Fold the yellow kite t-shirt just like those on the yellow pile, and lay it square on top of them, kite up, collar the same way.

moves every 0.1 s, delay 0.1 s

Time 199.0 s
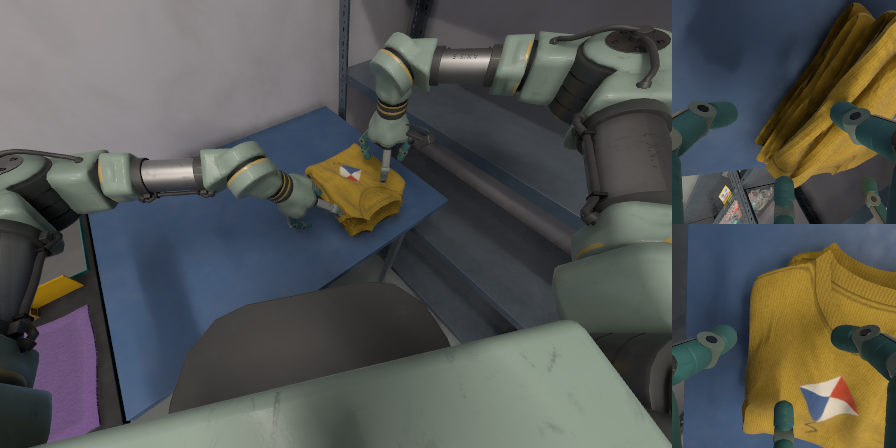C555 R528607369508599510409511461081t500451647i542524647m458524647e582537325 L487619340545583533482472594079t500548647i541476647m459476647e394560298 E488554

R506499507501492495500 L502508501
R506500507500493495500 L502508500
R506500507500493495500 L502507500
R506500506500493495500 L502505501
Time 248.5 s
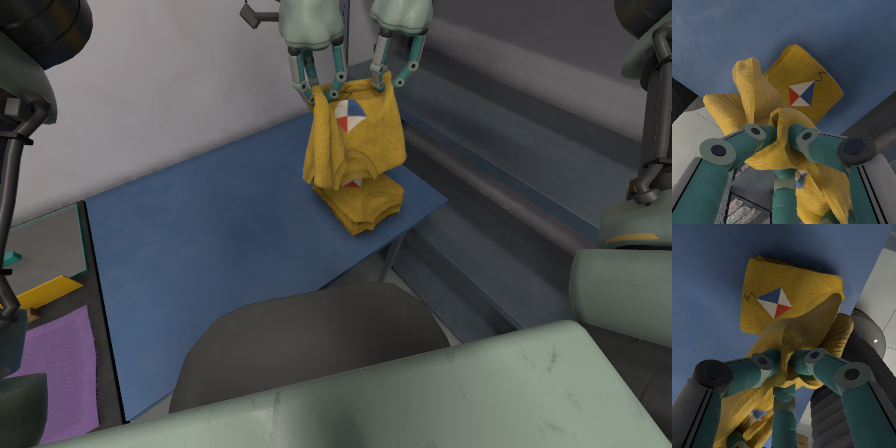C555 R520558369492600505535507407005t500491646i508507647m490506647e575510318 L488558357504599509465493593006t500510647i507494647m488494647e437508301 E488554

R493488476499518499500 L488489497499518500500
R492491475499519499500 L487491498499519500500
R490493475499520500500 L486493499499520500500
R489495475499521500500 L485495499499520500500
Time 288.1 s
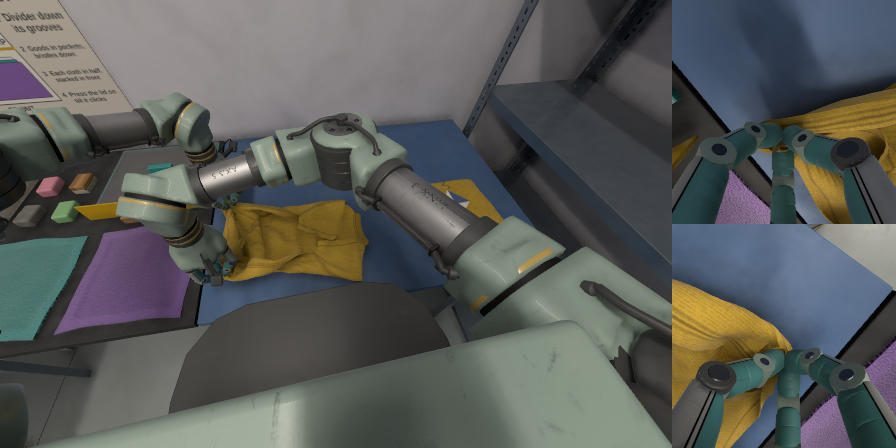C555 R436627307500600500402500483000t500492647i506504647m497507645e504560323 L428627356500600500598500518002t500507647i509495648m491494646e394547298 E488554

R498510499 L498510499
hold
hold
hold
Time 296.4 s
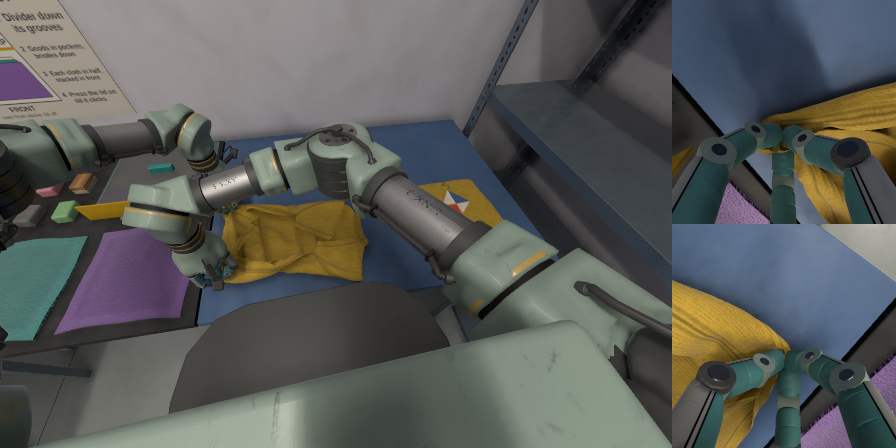C555 R435632307500600500402500482000t500492647i506504647m497507645e503563322 L426632356500600500598500518002t500507647i509495648m491494646e394549298 E488554

R501492499t500488500i511506500m486504502
R501491499t500494500i506504501m490501503
R503488500500499500500t500488501i512507501m487505502
R504484501500497500500t500496500i504502500m496502500
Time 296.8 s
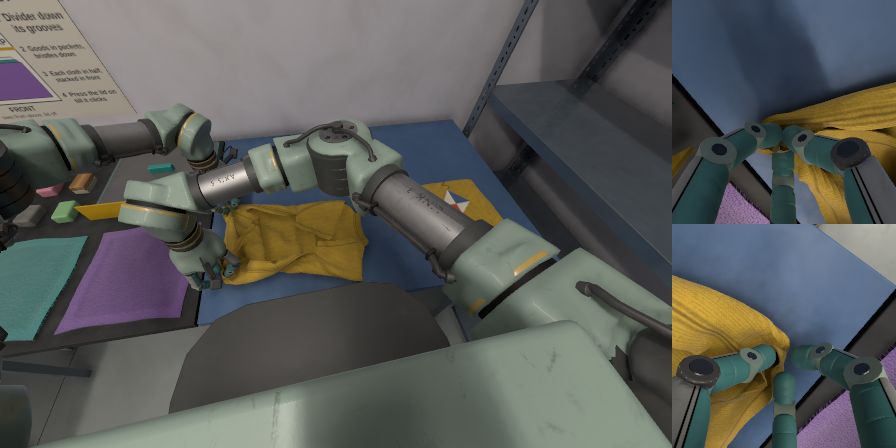C555 R435630307500600500402500482017t500483647i514508646m486508647e503561322 L426632356500600500598500518002t500507647i509495648m491494646e394549298 E488554

R506480502500495500500t500492500i508504500m493505500
R508478502499494500500t500497500i503501500m497502500
R510477503499493500500t500493500i507504500m493504500
R512476505500492500500t500497500i503502500m497502500
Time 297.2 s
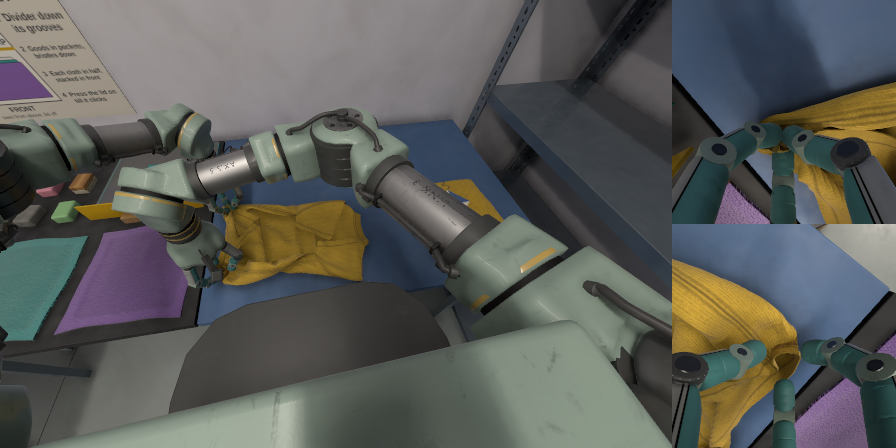C555 R436624307500600500403500478032t500476647i521512647m479512647e504558323 L426632356500600500598500518002t500507647i509495648m491494646e394549298 E488554

R515476506500490501500t500493500i506504500m494504500
R519477508500489502500t500497500i503502500m497502500
R523480510500487502500t500493500i506504500m494503500
R528483512500487502500t500497500i503502500m497502500
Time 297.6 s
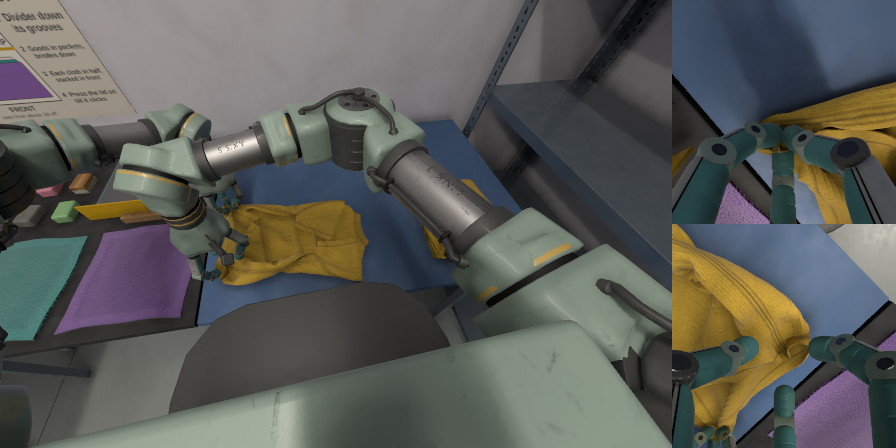C555 R441617310499600500406499467045t500469647i526515647m474515647e508552326 L426632356500600500598500518002t500507647i509495648m491494646e394549298 E488554

R532487514500486502500t500494500i506503500m494503500
R536490516500485502500t500497500i503502500m497502500
R540493518500485503500t500494500i506503500m494503500
R543495519500484503500t500497500i503502500m497502500
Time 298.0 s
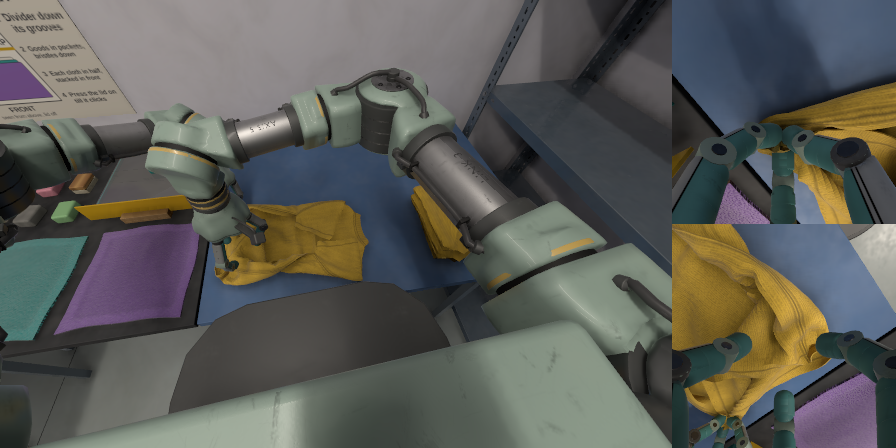C555 R449613314497600500411497455057t500464647i531518647m469518647e519548331 L426632356500600500598500518002t500507647i509495648m491494646e394549298 E488554

R546497520500484503500t500494500i506503500m494503500
R548497520501484503500t500497500i503502500m497502500
R549497521501484503500t500495500i504502500m496502500
R549497520501485503500
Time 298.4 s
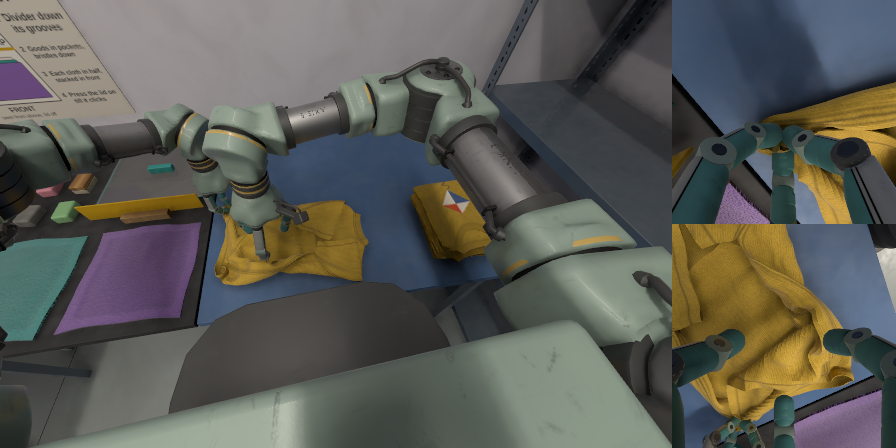C555 R463612320493600499420494440068t500458647i536521647m464521647e535547336 L426632356500600500598500518002t500507647i509495648m491494646e394549298 E488554

R549497520501485503500i502501500
R548498519501485503500
R547499519501486503500
R545501518501486503500
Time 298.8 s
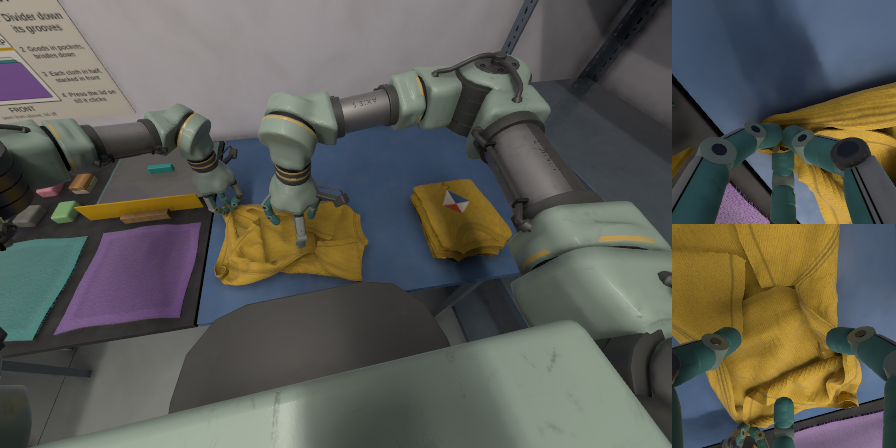C555 R480612328489599498434492426073t500455647i539522647m462522647e553546338 L426632356500600500598500518002t500507647i509495648m491494646e393549298 E488554

R542503516501486503500
R539506514502486503500
R535509513502487503500
R532512511501487503500
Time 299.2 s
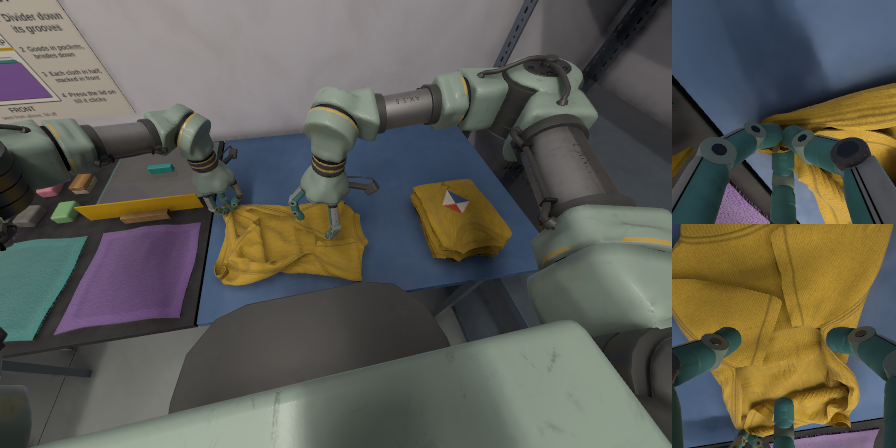C555 R493613334486599498446491416073t500455647i539522647m462522647e569547336 L426632356500600500598500518002t500507647i509495648m491494646e393549298 E488554

R528515510501488503500
R524517508501489503500
R520520507501491502500
R517521505501493502500
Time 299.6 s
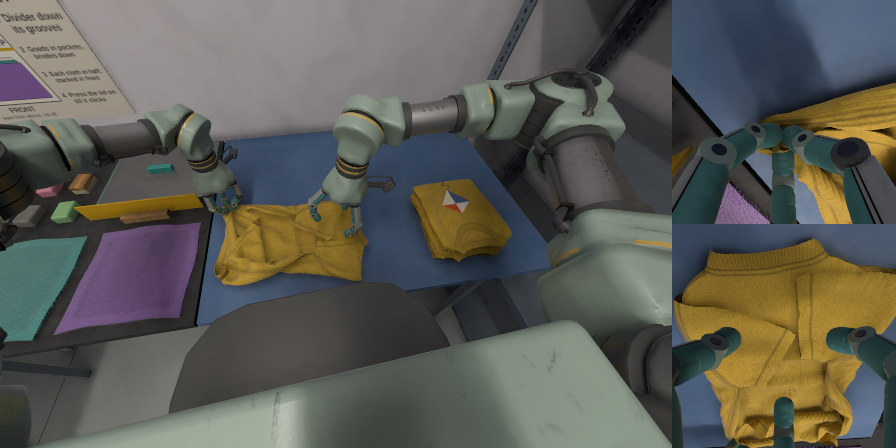C555 R501618337483598497458490410073t500455647i539522647m462522647e579549334 L426632356500600500598500518002t500507647i509495648m491494646e393549298 E488554

R514522504501495501500
R512521503501496501500
R510520502501496501500
R508517502501497501500
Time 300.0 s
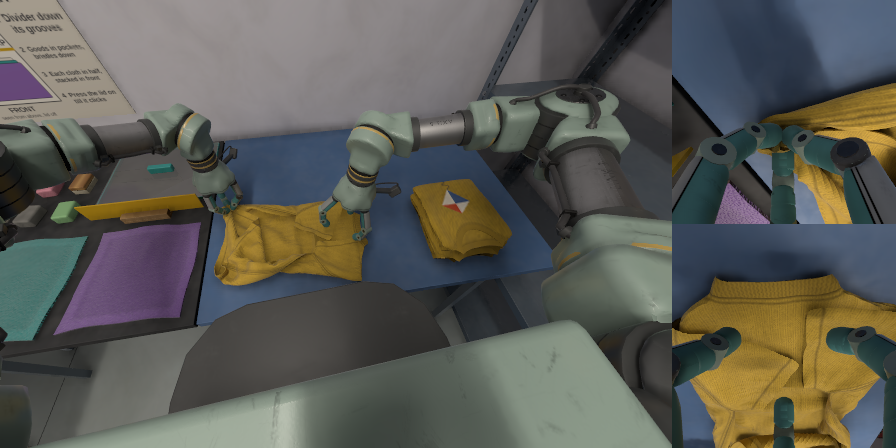C555 R506625339482598496464490407073t500455647i539522647m462522647e584554332 L426632356500600500598500518002t500507647i509495648m491494646e393549298 E488554

R505511501
R503505500
hold
hold
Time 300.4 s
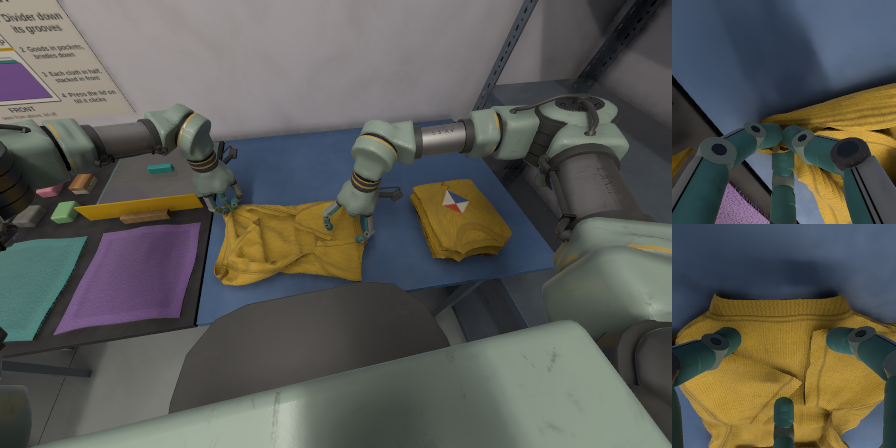C555 R507629339481598497466490406073t500455647i539522647m462522647e586557331 L426632356500600500598500518002t500507647i509495648m491494646e393549298 E488554

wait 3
R499499499
hold
hold
R499498499
hold
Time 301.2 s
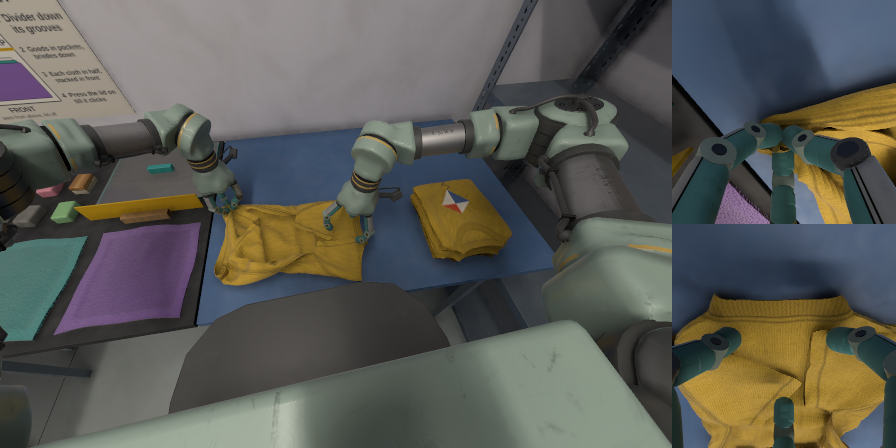C555 R507630339481598497466490406073t500455647i539522647m462522647e586557331 L426632356500600500598500518002t500507647i509495648m491494646e393549298 E488554

hold
R500500499
R500502499
R500504499
R500505499
R500504499
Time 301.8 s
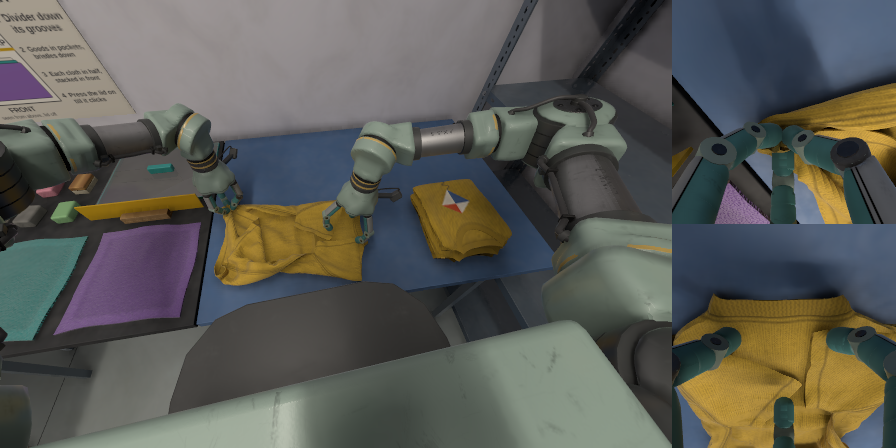C555 R507630339481598497466490406073t500455647i539522647m462522647e586557331 L426632356500600500598500518002t500507647i509495648m491494646e393549298 E488554

R500503499
R500502499
R500502499
R500502499
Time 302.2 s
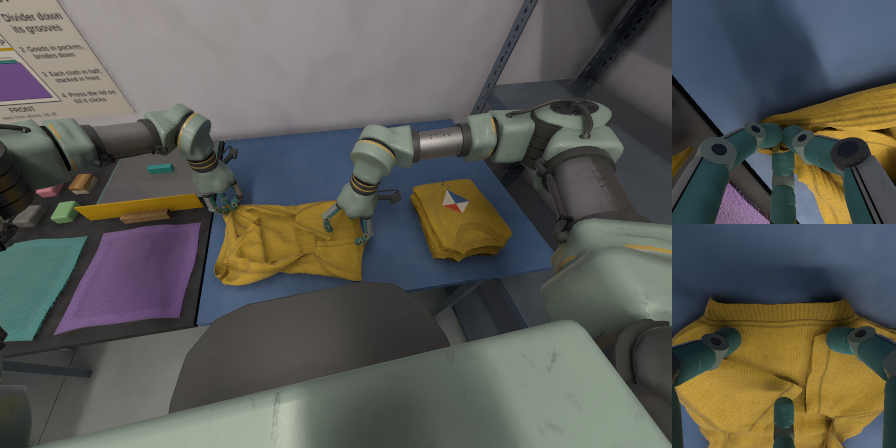C555 R507632339481598497466490406073t500455647i539522647m462522647e586558331 L426632356500600500598500518002t500507647i509495648m491494646e393549298 E488554

R500502499
R500502499
R500502499
R500502499
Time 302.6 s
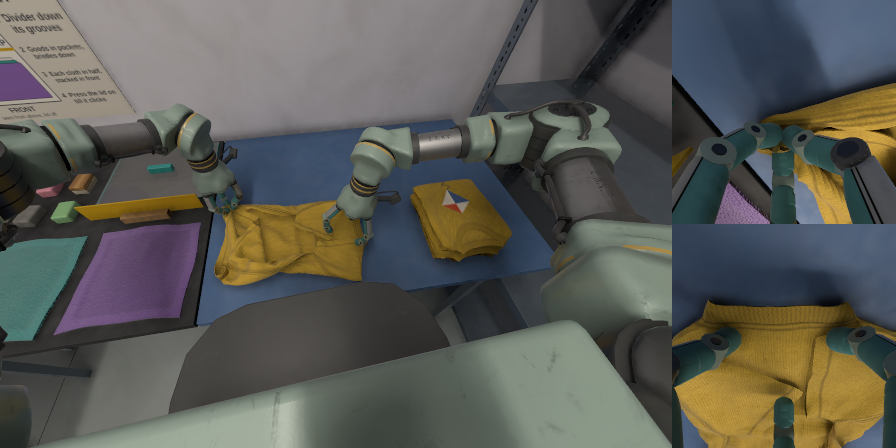C555 R507633339481598497466490406073t500455647i539522647m462522647e586559331 L426632356500600500598500518002t500507647i509495648m491494646e393549298 E488554

R500502499
R500502499
hold
R500499499
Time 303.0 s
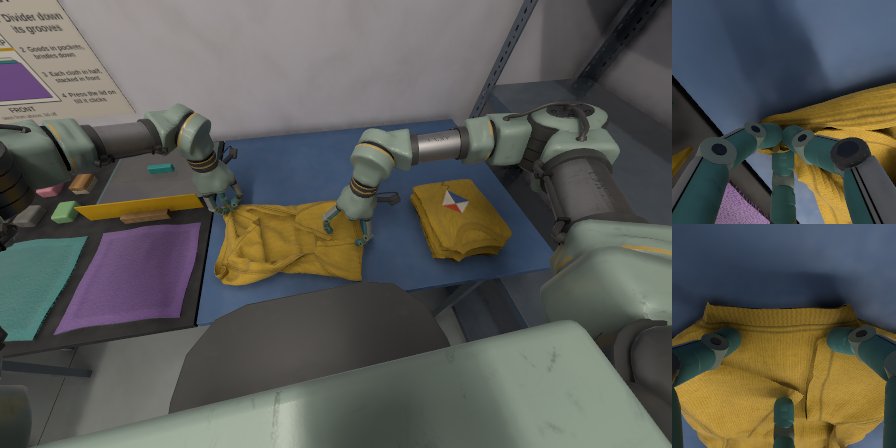C555 R507633339481598497466490406074t500455647i539522646m462522647e586559331 L426632356500600500598500518002t500507647i509495648m491494646e393549298 E488554

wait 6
R500499499
hold
hold
R500500499t500500499
hold
R502500500
R504500500
R507501501t500500501
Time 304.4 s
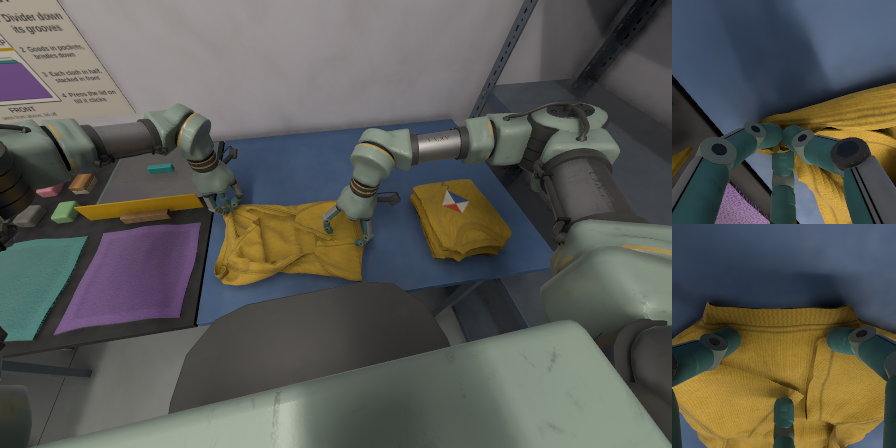C555 R507633340481598496466490406074t500455646i539523646m462522647e586559331 L426632356500600500598500518002t500507647i509495648m491494646e393549298 E488554

R508501502i501500501
R510501502
R511502503
R512502503i503499501
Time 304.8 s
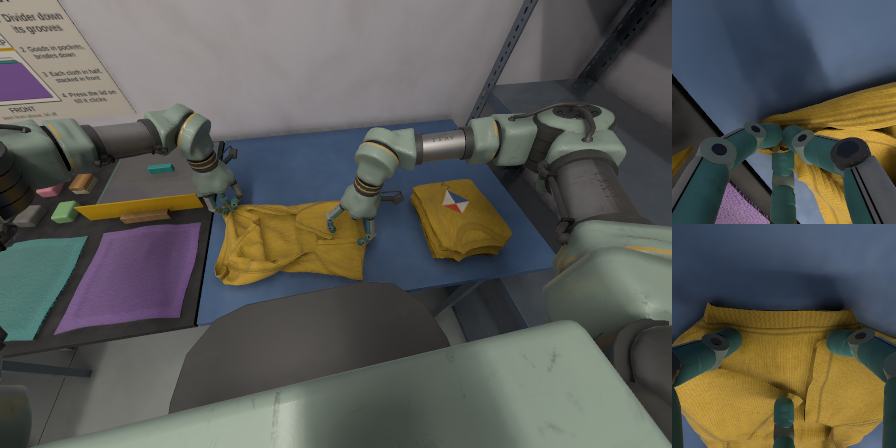C555 R509633340481598496466490406073t500455647i537524647m462522647e587559330 L426632356500600500598500518002t500507647i509495648m491494646e393549298 E488554

R513502504
R514503504t500499500i505498501
R515503504
R515503504i506497500
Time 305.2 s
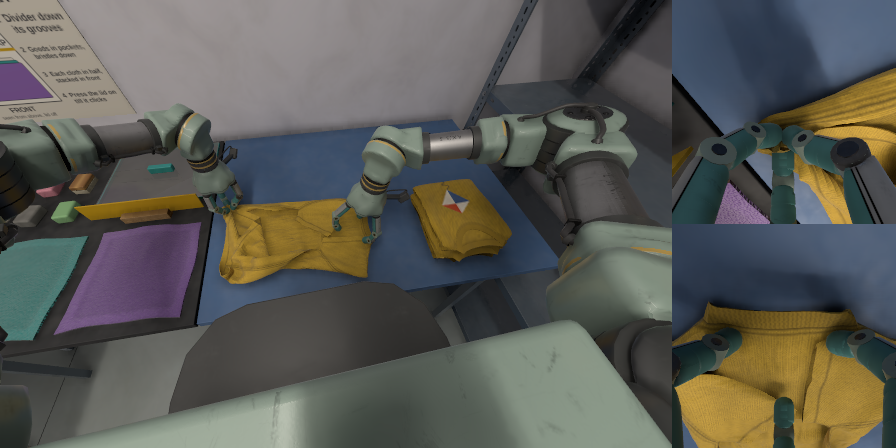C555 R513634342481598497466490406072t500456647i537524647m462522647e590559329 L426632357500600500598500518002t500507647i509495648m491494646e393550298 E488554

R515503504
R515503504t500498500
R515503504i506498501
R514504503i506498501
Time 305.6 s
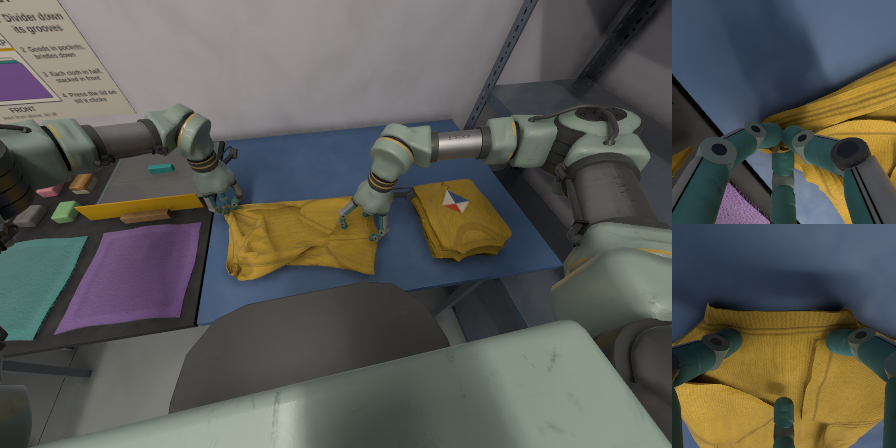C555 R517634344481598497466490406072t500456646i538523646m462522647e594559328 L426632357500600500598500518002t500507647i509495648m491494646e393550298 E488554

R514503503i507498501
R513503502
R512503502
R510503502i507498501
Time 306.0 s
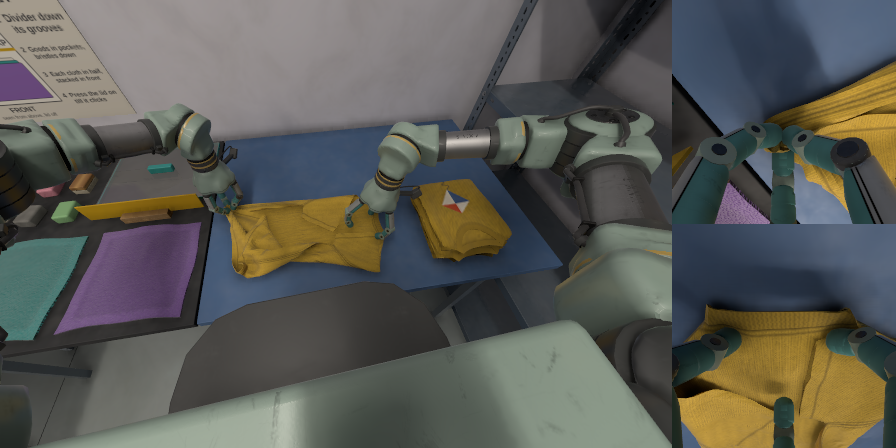C555 R521634345481598497466490406073t500455646i538523646m462522647e597558326 L426632357500600500598500518002t500507647i509495648m491494646e393550298 E488554

R509503501
Ri507498501
R505503500t500498501
Ri508498502
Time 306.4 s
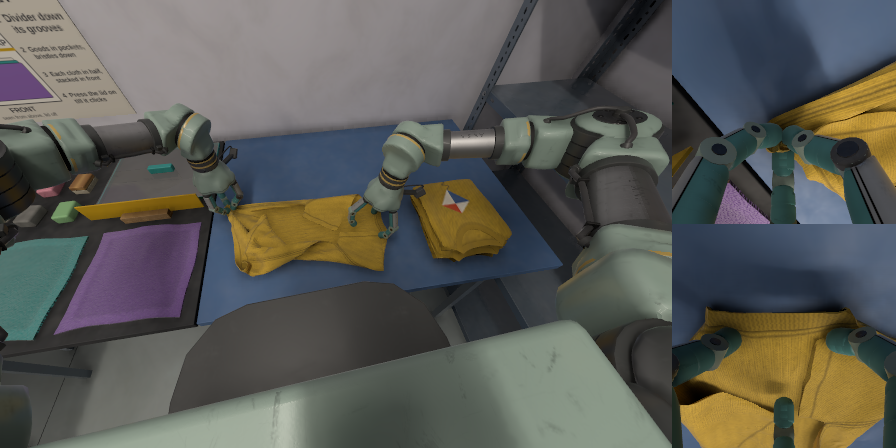C555 R523634346481598496466490406073t500455646i538522646m462522647e598558325 L426632357500600500598500518002t500507647i509495648m491494646e393550298 E488554

hold
hold
R500496499t500501500i504497501m501499500
R500491498t500504499i496496499m506497499
R498484497501499499500t500513497i485491496m516491496
